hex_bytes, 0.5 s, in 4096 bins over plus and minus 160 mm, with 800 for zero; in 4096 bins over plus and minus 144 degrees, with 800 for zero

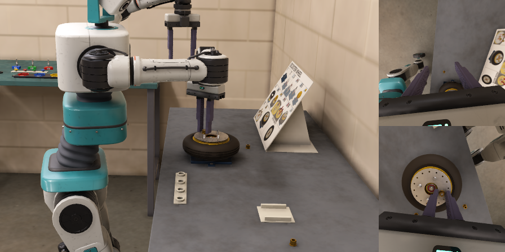R 65 540 1687, 0 100 0, -83 0 56, 22. L -22 335 1959, 0 100 0, 96 0 27, 76. Base. Camera 1486, 1 30 95, 100 -2 0

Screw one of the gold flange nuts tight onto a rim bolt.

8008008008018007E8FF7800800800800800800687800800800
